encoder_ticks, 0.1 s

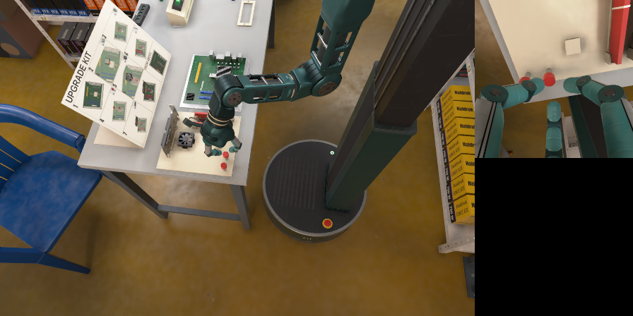R joints -29 -3 115 14 -78 159, 352 177 78, -4 -4 -100, -62 -78 6, 29, tips 0 -23 153, 20 11 153, -20 11 153. Torso joints 823. Base. Camera 158 593 968, 15 -39 -91, -98 -18 -9
1723,2011,3355,2211,1165,3852,29,0,-23,153,20,11,153,-20,11,153,823,0,0,2048

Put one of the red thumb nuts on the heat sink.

1716,1988,3344,2218,1231,3844,30,0,-23,153,21,12,153,-20,12,153,823,0,0,2048
